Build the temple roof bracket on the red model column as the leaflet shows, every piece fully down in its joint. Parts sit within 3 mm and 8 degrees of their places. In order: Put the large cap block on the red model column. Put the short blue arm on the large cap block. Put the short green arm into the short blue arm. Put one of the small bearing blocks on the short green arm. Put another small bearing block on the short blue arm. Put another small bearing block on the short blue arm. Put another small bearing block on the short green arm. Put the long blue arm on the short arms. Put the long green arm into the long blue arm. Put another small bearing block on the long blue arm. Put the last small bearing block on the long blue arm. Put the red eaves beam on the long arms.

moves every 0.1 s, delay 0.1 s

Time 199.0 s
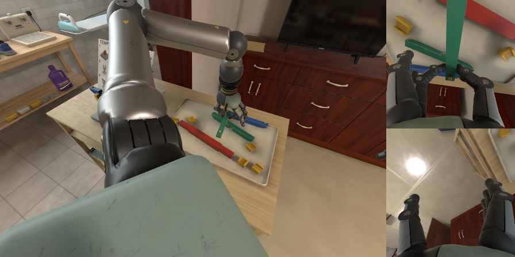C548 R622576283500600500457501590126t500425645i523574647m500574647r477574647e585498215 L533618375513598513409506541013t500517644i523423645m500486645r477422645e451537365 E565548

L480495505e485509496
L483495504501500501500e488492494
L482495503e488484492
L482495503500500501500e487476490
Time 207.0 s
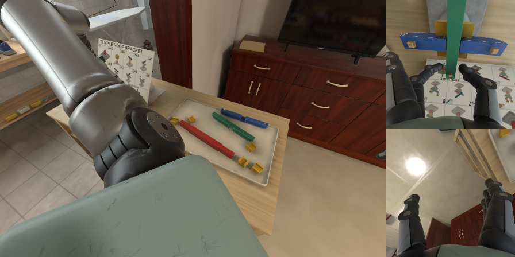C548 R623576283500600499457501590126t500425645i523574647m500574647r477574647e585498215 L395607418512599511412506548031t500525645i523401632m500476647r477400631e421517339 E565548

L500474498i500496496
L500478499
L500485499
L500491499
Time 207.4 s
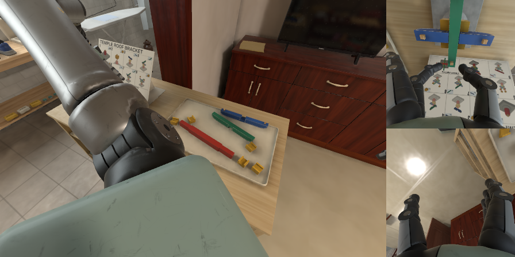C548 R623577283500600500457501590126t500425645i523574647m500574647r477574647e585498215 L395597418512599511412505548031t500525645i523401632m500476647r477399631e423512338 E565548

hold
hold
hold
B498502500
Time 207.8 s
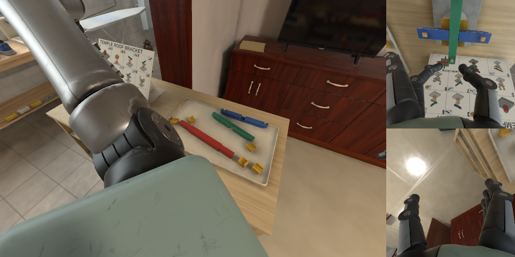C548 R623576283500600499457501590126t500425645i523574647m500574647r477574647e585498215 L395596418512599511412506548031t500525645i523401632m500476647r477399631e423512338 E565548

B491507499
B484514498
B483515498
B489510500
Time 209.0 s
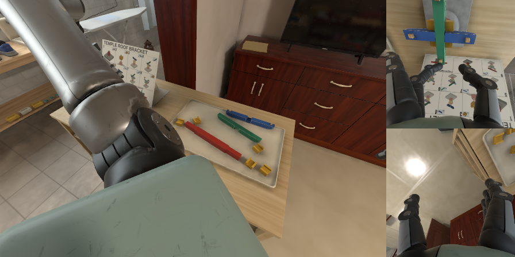C548 R623576283501600499457501590126t500425645i523574647m500574647r477574647e585498215 L395596418512599510412506548031t500525645i523401632m500476647r477399631e424512338 E565548

hold
L503499496t500501500m500499500
L506500494t500504500m500496500
L513500491499499501500t500508500m500492500
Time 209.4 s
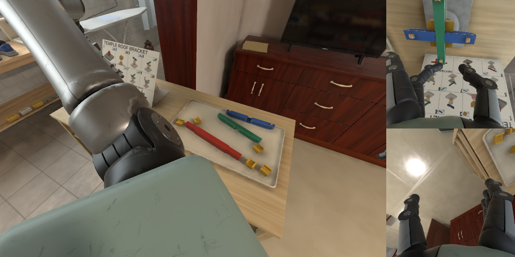C548 R623577283500600500457501590126t500425645i523574647m500574647r477574647e585498215 L395596418512599511412506548032t500525645i523401632m500476647r477399631e423512338 E565548

L520501487
L528501482499499501500
L535501478499499501500
R499499498 L540502475499499501500
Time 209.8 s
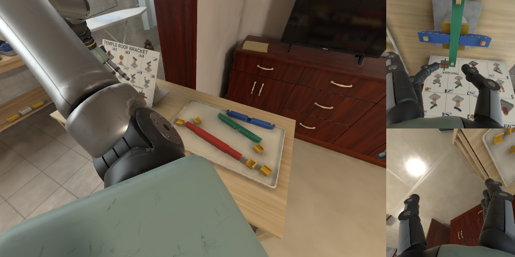C548 R623576283500600499457501590126t500425645i523574647m500574647r477574647e585498215 L406597411510599509412505546046t500533645i523401632m500469647r477399631e420506329 E565548

L543504473498499502500
L544505474498498502500
L545507474497498501500
L543513474497499501500
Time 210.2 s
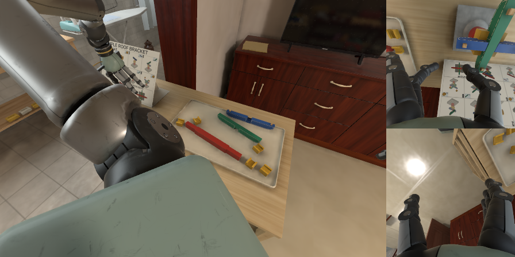C548 R623576283500600499457501590126t500425645i523574647m500574647r477574647e585498215 L422599402507599508411502545047t500533645i523401632m500468647r477399631e417503322 E565548

L541520475498499501500
L540525476498499501500
L537528478498499501500
L537529478499499501500
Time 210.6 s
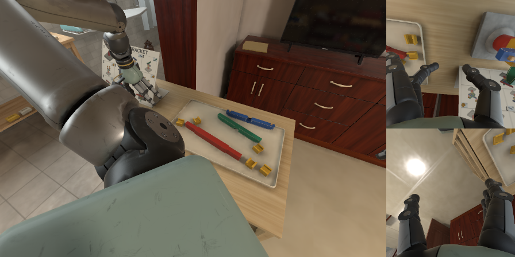C548 R623576283500600499457501590126t500425645i523574647m500574647r477574647e585498216 L441607391504600505410502543047t500533645i523401632m500468647r477399631e415505321 E565548

L538529477499499501500
L537528477498499501500
L534526479498499501500
L530523482499499501500
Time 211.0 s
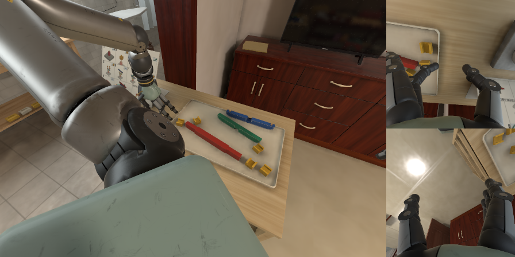C548 R623576283500600500457501590126t500425645i523574647m500574647r477574647e585498215 L457620382502600502409501541047t500533645i523401632m500468647r477399631e415510328 E565548

L526520485
L521516487499499500500
L515512489
L510507492
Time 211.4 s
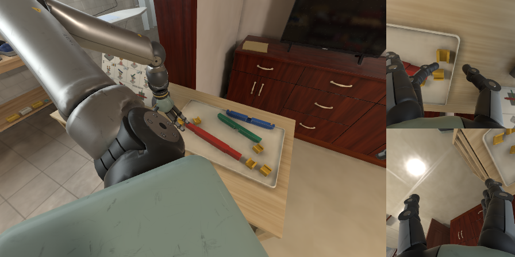C548 R622576283500600500457501590126t500425645i523574647m500574647r477574647e585498215 L470630374500600501408500540047t500533645i523401632m500468647r477399631e419516337 E565548

L506504495500500500500
L502501497
hold
hold
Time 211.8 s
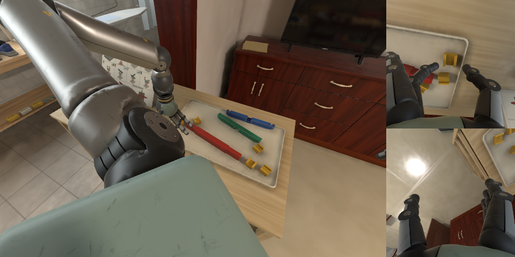C548 R622576283500600500457501590126t500425645i523574647m500574647r477574647e585498215 L472632373500600500408500539047t500533645i523401632m500468647r477399631e420517339 E565548

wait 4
L501502500500501500500
L501507500
L502513501500501501500
L502516501500502501500t500498500i500497497m500502500r500498498
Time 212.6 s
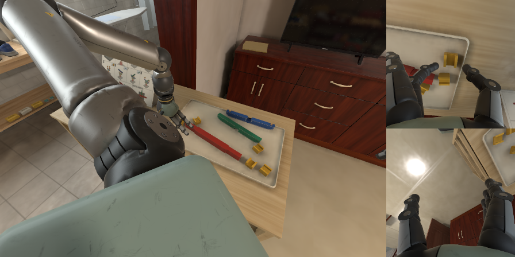C548 R622576283500600500457501590126t500425645i523574647m500574647r477574647e585498215 L472633373500600500409500540047t500533645i523401632m500468647r477399631e420518340 E565548

L501516501t500494500m500506500
L500513499t500491500m500509500
L499508498t500498500m500502500r500498498
L499504499t500491498i500497497m500513497r500500499
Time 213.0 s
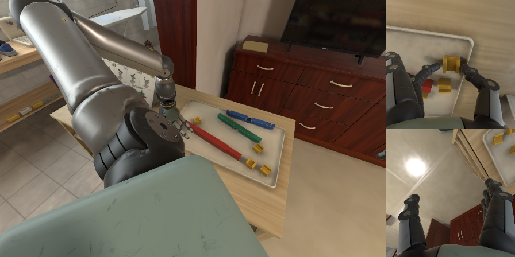C548 R622576283500600499457501590126t500425645i523574647m500574647r477574647e585498215 L473641374499600500409500542039t500529645i523402633m500473647r477399631e423522344 E565548

Lt500498500i500496496m500502500r500498498
Lt500495500m500504500
Lt500490497i500496497m500513496r500497498
Lt500480492i500499499m500529487r500501500
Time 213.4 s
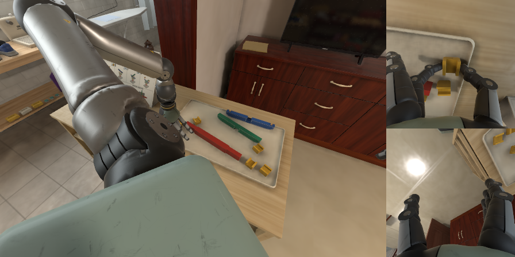C548 R622576283500600500457501590126t500425645i523574647m500574647r477574647e585498215 L473642374499600500409499542031t500526645i523402633m500477647r477401632e423522345 E565548

Lt500476489i500503502m500536481r500505504
Lt500479491i500507505m500533484r500506505
Lt500480492i500506505m500532485r500506505
Lt500480493i500507505m500531486r500507505
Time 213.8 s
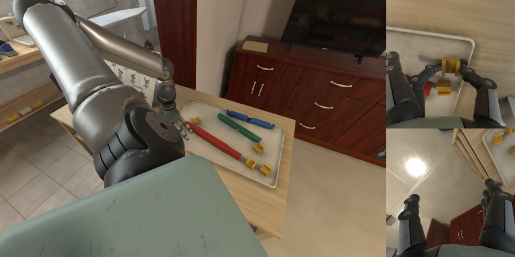C548 R622576283500600500457501590126t500425645i523574647m500574647r477574647e585498215 L473642374499600500409499542028t500523644i523405635m500478646r477404635e423522345 E565548

Li500507504
Lt500481493i500505504r500504503
Li500506503r500505503
Li500507504m500530487
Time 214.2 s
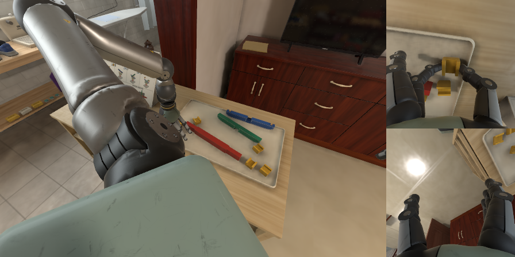C548 R622576283500600500457501590126t500425645i523574647m500574647r477574647e585498215 L473642374499600500409499542028t500523644i523412640m500478646r477410639e423522345 E565548

Lt500481493i500504502r500502501
L499496499i500504502r500502501
L499491499
L498483500i500503501r500503501
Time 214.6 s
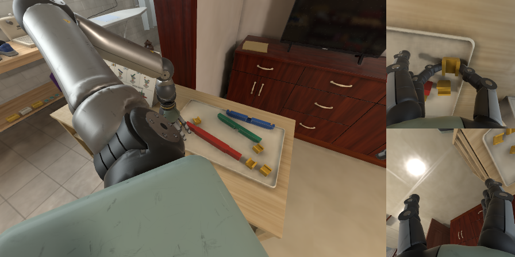C548 R622576283500600499457501590126t500425645i523574647m500574647r477574647e585498215 L473641374499600500409499542028t500523644i523417643m500478646r477414642e423522344 E565548

L495476502
L487474506i500503501r500503501
L478474512500500499500r500504502
L469473518t500482494r500505502e491488482
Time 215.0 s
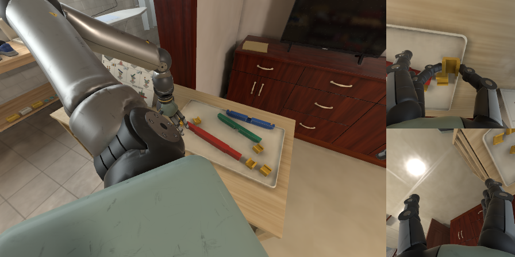C548 R622576283500600500457501590126t500425645i523574647m500574647r477574647e585498215 L470633376499600500409499542028t500523644i523421644m500478646r477417643e421517340 E565548

L463473522499501500500
L461472524
L461472524500501500500
L461471524m500529488
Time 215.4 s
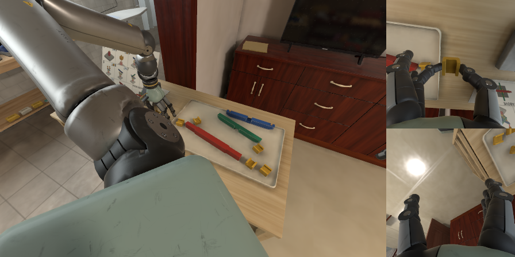C548 R623577283500600500457501590126t500425645i523574647m500574647r477574647e585498215 L453620387500600499410501543028t500524644i523422645m500478646r477422645e418510330 E565548

L461472523500501500500m500528488
L461472523t500482494
L460472524500501500500
L461473524
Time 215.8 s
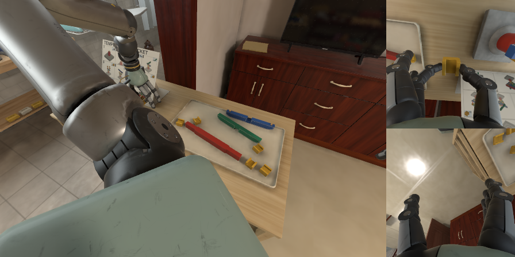C548 R623577283500600500457501590126t500425645i523574647m500574647r477574647e585498215 L436608398501600499410501544028t500524644i523422645m500478646r477422645e421505330 E565548

L461474524
L460477524500501501500
L461482523
L465488522500501500500
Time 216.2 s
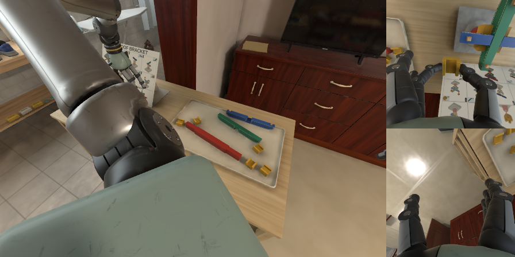C548 R623577283500600500457501590126t500425645i523574647m500574647r477574647e585498215 L419598409501600498411502545028t500524644i523422645m500478646r477422645e428504337 E565548

L468492519t500483494m500527489
L475498514
L481503510
L488505506
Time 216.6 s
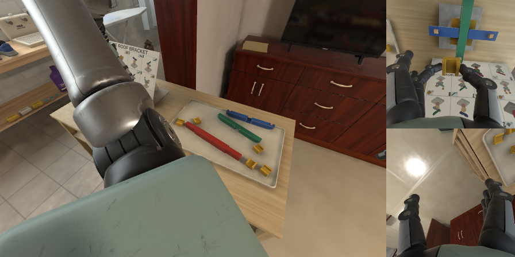C548 R623577283500600500457501590126t500425645i523574647m500574647r477574647e585498215 L408595416501600498411502546028t500524644i523422645m500478646r477422645e432508343 E565548

L493504503
L497503500
L499502499
hold
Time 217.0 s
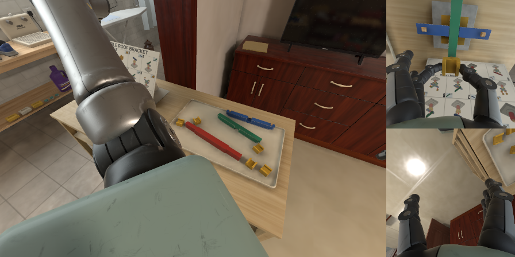C548 R623577283500600500457501590126t500425645i523574647m500574647r477574647e585498215 L404598419501600498411502546028t500524644i523422645m500478646r477422645e433512347 E565548

hold
L500499498500501500500
hold
hold
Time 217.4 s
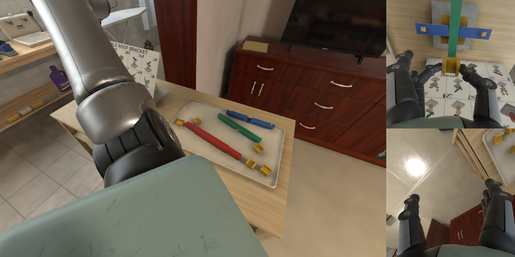C548 R623577283500600500457501590126t500425645i523574647m500574647r477574647e585498215 L404598419501600498412502547028t500524644i523422645m500478646r477422645e433512347 E565548

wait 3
L499500498
L499502498501500500500
L499503498
L498504498502500500500
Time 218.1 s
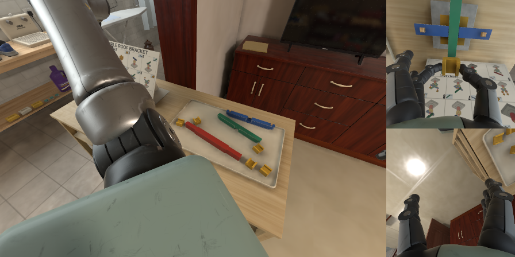C548 R623577283500600500457501590126t500425645i523574647m500574647r477574647e585498215 L404599419501600499412502547028t500524644i523422645m500478646r477422645e432512346 E565548

L498504498
L499503498
L499503498
L500504499
